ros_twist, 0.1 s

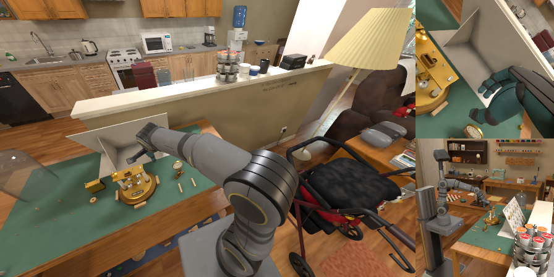R 448 208 207, -1 0 -100, 97 24 -1, 29, tips 12 19 104, 20 60 105, 5 60 105. Base. Camera 16 129 660, 68 -27 -68, -37 -93 0

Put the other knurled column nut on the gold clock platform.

twist: {linear: {x: 0.025, y: -0.035, z: -0.011}, angular: {x: 0.00, y: 0.00, z: 0.00}}
gripper: {position: 0.029}
thumb: {thumb_x: 0.000, thumb_y: 0.000, thumb_z: 0.000}
index: {index_x: 0.000, index_y: 0.011, index_z: 0.000}
middle: {middle_x: 0.000, middle_y: 0.010, middle_z: 0.000}
cmd_vel: {linear: {x: 0.000, y: 0.000}, angular: {z: 0.00}}
